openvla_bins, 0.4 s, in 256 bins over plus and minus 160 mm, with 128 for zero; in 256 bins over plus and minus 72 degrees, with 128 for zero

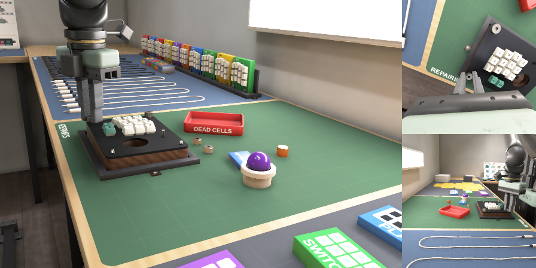R -202 -36 650, -3 94 34, 85 20 -48, 15. Base. Camera 235, 3 -94 -34

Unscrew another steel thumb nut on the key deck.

128 128 127 127 148 135 70 128 128 128
